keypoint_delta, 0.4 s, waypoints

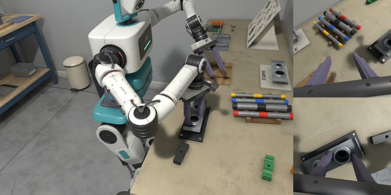R 135 675 764, 0 100 0, -82 0 -57, 60. L 287 606 1025, 38 80 -46, -77 0 -63, 70. Base. Camera 1584, -6 58 81, 100 10 0

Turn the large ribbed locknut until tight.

R501499499529501438472500564 L500500500 B500500500
